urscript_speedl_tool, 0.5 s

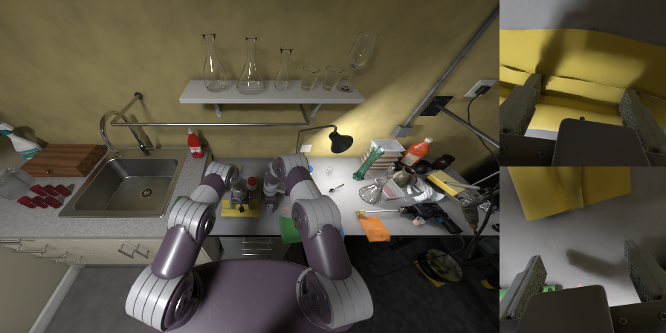R 103 848 473, 0 100 -4, -1 3 100, 91. L -51 881 474, 0 100 0, 100 0 -5, 92. Base. Head 0 48. Camera 1698, 0 75 67, 100 0 0

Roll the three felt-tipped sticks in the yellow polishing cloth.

speedl(in_tool([0.000, 0.000, 0.000, 0.00, 0.00, 0.00]), a=5) # right
rq_move(7) # right
speedl(in_tool([-0.019, 0.002, 0.002, 0.00, 0.00, 0.00]), a=5) # left
rq_move(6) # left
set_base([0.000, 0.000, 0.000])
set_head([0.00, 0.00])
